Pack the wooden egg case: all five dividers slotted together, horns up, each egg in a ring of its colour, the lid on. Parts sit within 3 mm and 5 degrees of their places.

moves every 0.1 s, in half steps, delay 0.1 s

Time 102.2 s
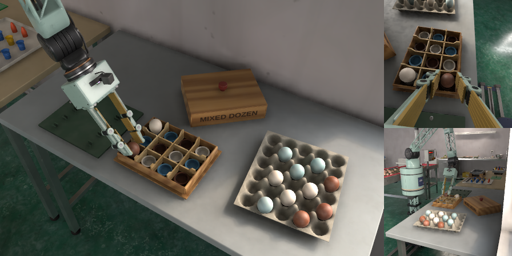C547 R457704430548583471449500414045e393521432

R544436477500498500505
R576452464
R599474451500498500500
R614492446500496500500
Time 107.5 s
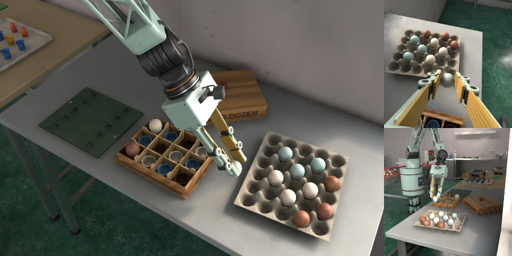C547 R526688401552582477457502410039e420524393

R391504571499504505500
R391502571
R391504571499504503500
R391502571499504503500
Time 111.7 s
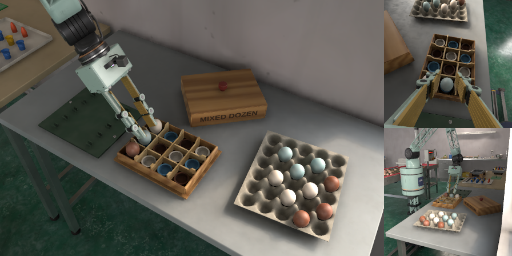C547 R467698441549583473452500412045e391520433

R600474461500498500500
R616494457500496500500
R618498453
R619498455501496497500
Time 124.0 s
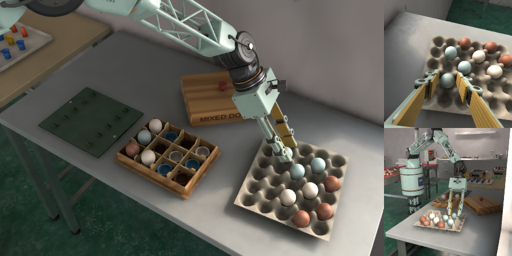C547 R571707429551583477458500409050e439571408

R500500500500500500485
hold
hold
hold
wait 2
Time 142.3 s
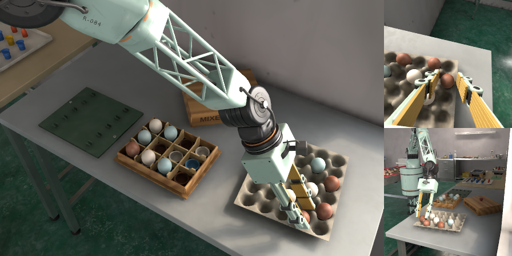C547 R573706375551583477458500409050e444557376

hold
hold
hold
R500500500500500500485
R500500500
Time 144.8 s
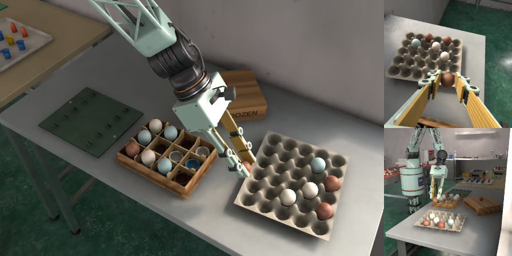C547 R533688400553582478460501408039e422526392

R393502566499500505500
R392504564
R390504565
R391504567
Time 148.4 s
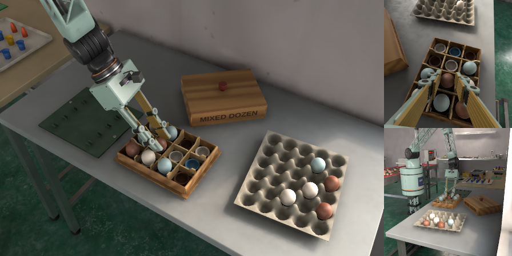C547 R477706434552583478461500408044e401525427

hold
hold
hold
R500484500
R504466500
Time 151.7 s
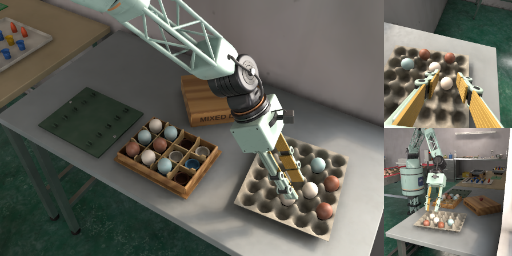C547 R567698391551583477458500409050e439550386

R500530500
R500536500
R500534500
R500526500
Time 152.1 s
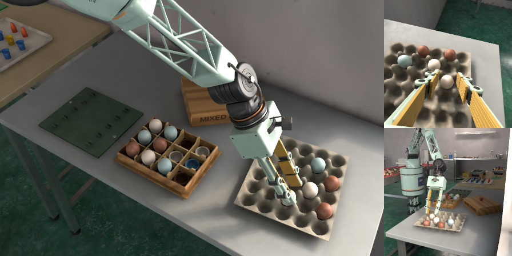C547 R567704391550583477458500409050e440554386

R500516500
R500508500
hold
hold
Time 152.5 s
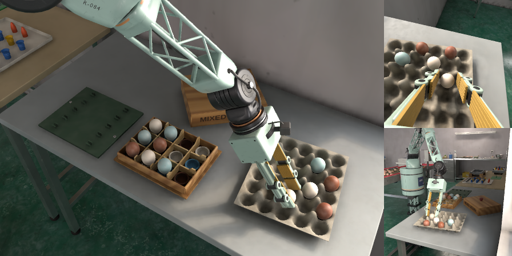C547 R567707391551583477458500409050e442556386

R500500500500500500485
hold
hold
hold
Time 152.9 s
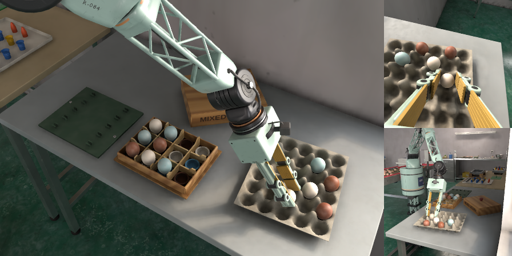C547 R567707391551583477458500409040e442556386

hold
hold
R500500500500500500495
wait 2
R500482500
R498462501
R488432507
R473418513
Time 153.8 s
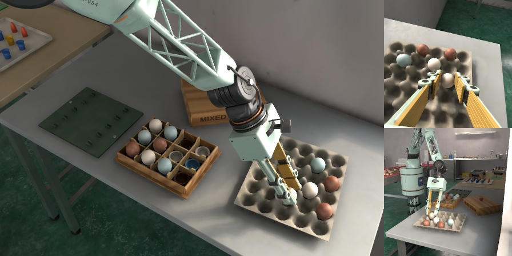C547 R567705391551583477458500409039e440554386

R446424526
R418448538
R399478549498500501500
R389494552
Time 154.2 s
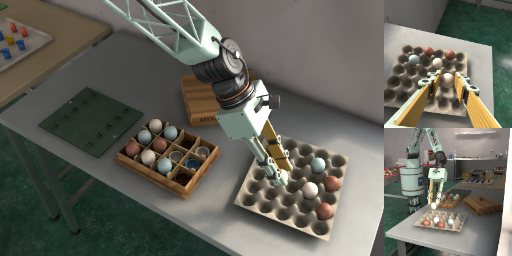C547 R557689396552583478459501409039e431538388

R385502552498500504500
R385502552499500505500
R385502552
R385504552
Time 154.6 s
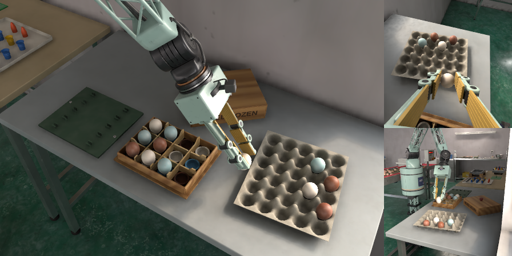C547 R533688407553582478460501408039e420527397

R385504552499500505500
R385504552
R386506551
R394510549
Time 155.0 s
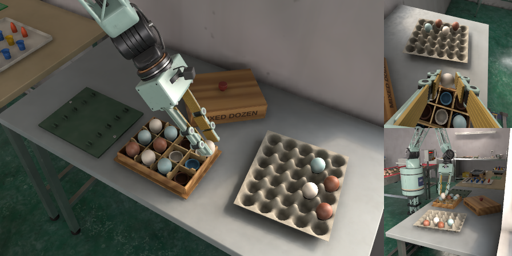C547 R509688418553582478461501408039e409519406

R414516540499500503500
R438518528
R467518514
R487512505
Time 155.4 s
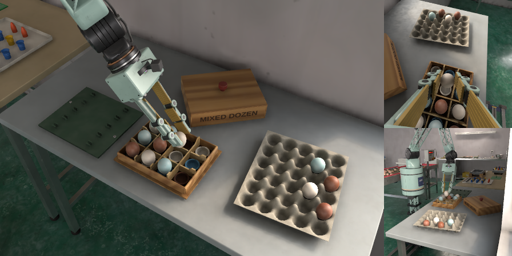C547 R491690426553582478461500408039e402516415

hold
R499502498501500502500
hold
R500500500
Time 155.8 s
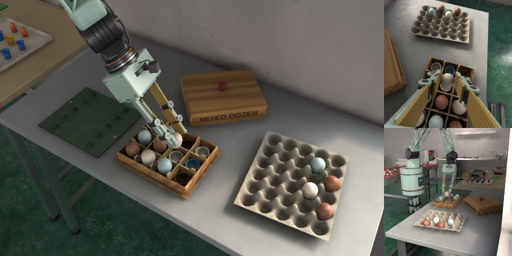C547 R490692427552583478461500408039e402517416

hold
R500510500
R500522500
R500542500
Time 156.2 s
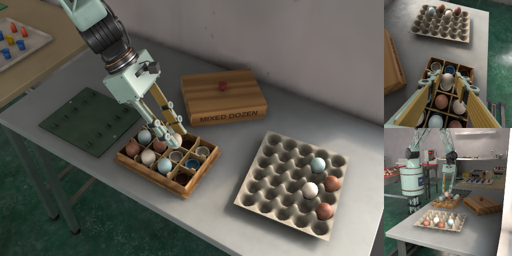C547 R489693427551583478461500408039e402517416

R500554500
R500554500
R500542500
R500524500
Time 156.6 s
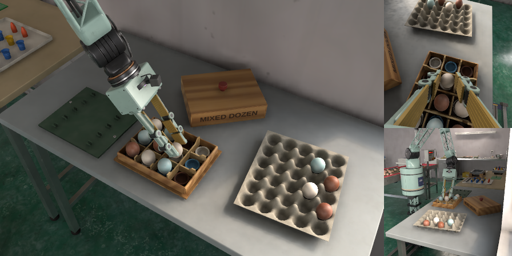C547 R490704427551583478461500408039e407525419

R500510500
R500502500
hold
hold
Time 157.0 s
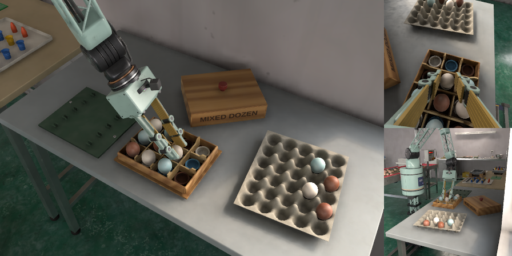C547 R490706427552583478461500408039e408527420

R497502499500500500510
R498502501500500500506
hold
hold
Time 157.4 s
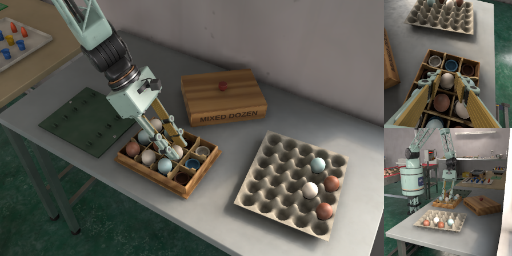C547 R490706427552583478461500408044e408527420

hold
hold
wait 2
R502484499
R503464498
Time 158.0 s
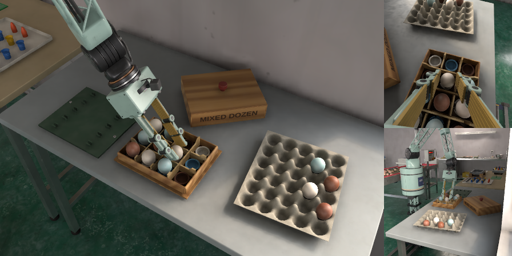C547 R490706427552583478461500408045e408527420

R517442490
R537436481500500500505
R569452468
R592472459
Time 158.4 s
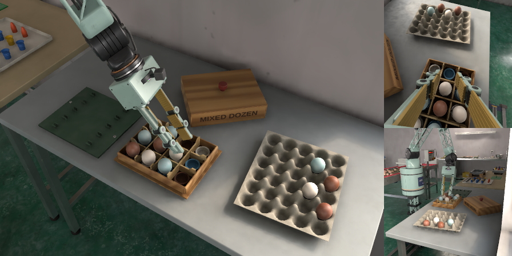C547 R495694424552583478461500408045e405520415

R606494451500502500500
R609498449
R611498448
R611498448501500497500
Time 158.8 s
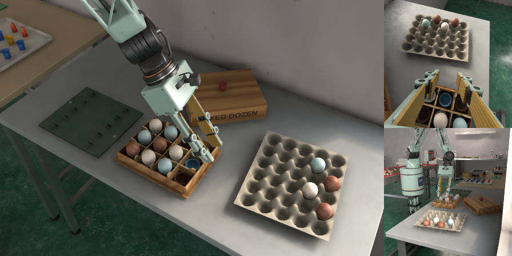C547 R517692414550583477460499408050e414523405

R611498448
R612498450500500496500
R611500448
R612500450500500496500
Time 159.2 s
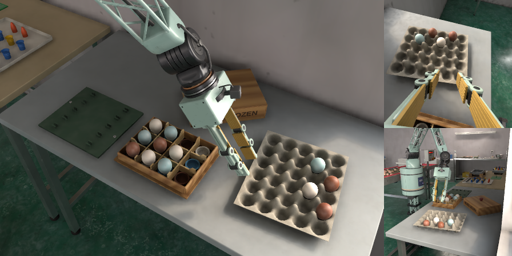C547 R540692403549584477459499409050e424531396

R613498447
R613498447
R613498447
R612502450
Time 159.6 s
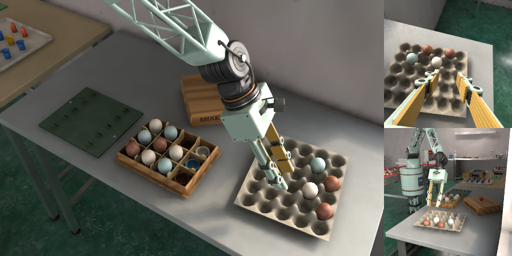C547 R563692393549584477459499409050e435543387

R607508450499500494500
R598514453
R578522463
R552526475
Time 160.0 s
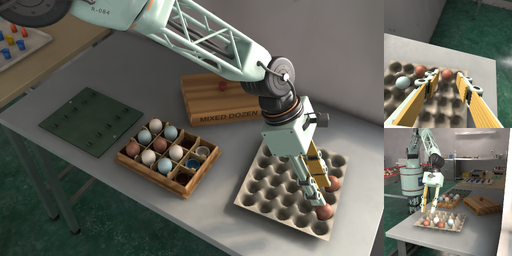C547 R584694383548584477458499409050e444559380

R526518490
R509510495499500494500
hold
R500502500
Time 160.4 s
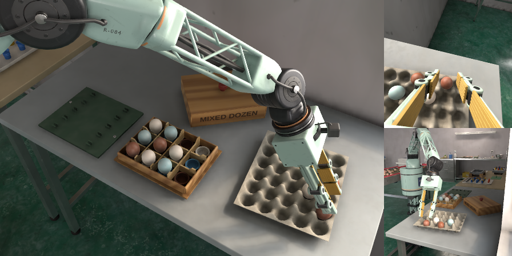C547 R589698380550583477458500409050e448567378

hold
hold
R500506500
R500516500
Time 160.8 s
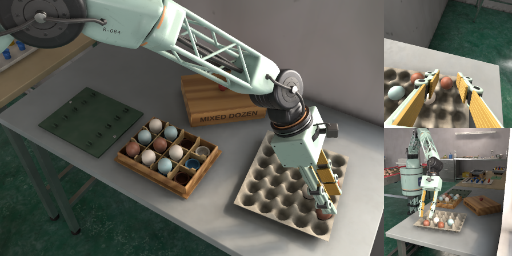C547 R589698380551583476458500409050e448566378

R500530500
R500538500
R500536500
R500528500
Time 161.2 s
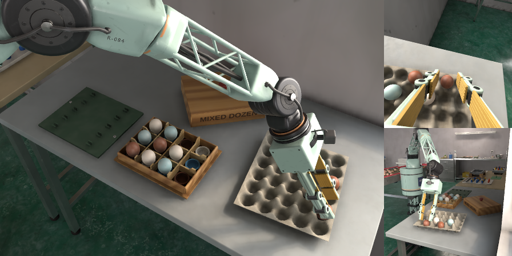C547 R589704380551583476458499409050e449570379

R500514500
R500508500
hold
R500502500500500500485
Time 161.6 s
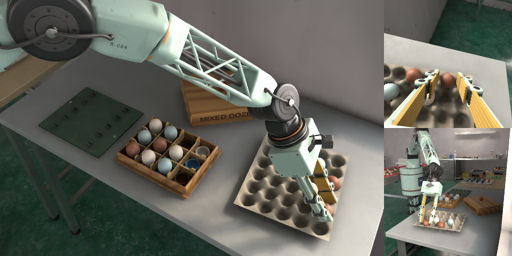C547 R589707380551583476458500409050e450572379

hold
hold
hold
hold
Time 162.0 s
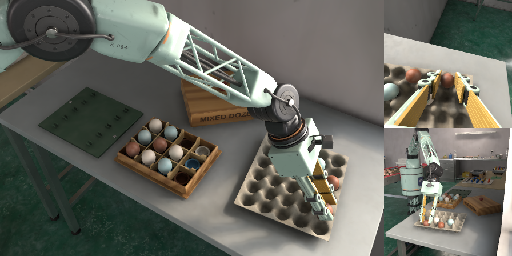C547 R589707380551583476458500409039e450573379

hold
R499500498500500500495
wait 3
R500484500
R498464501
R491432508
R478414515
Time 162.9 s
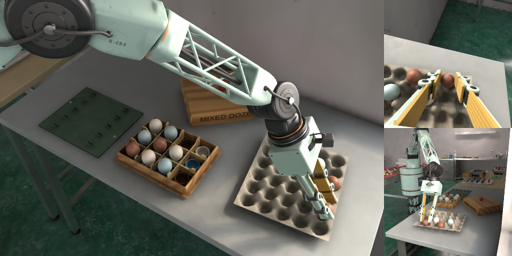C547 R589704380551583476459500409039e449570379

R451424530
R427450546
R410478560
R400492566
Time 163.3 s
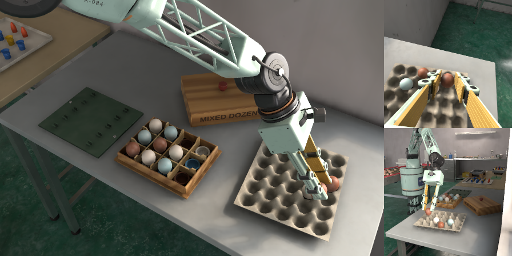C547 R580689386552582477459501409039e441553381

R395500567
R395500567500500504500
R395502567
R394502568
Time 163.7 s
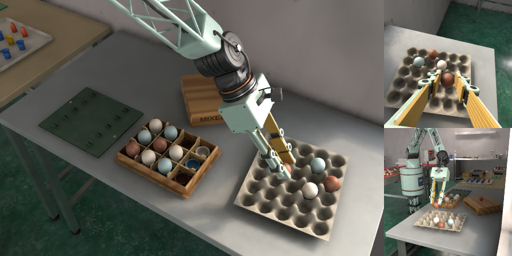C547 R559688400553582477460501409039e431539391

R395502567
R395502567499500505500
R395502567
R395504567
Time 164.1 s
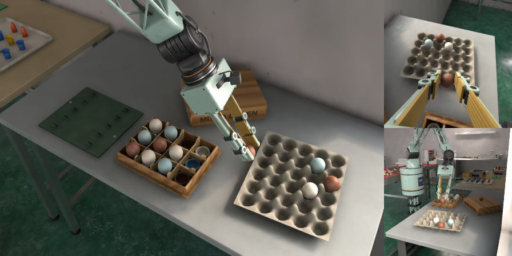C547 R537688414553582478460501408039e421530401

R395502567
R395504567500500504500
R397506566
R404510562
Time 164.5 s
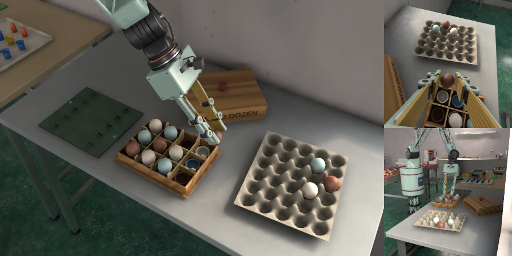C547 R518688426553582478460501408039e410523411

R425516550499500503500
R446518535
R471516519
R489510509
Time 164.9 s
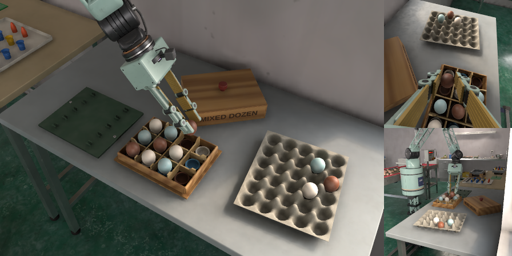C547 R499690438553582478461500408039e403521420

R498506501
hold
hold
hold
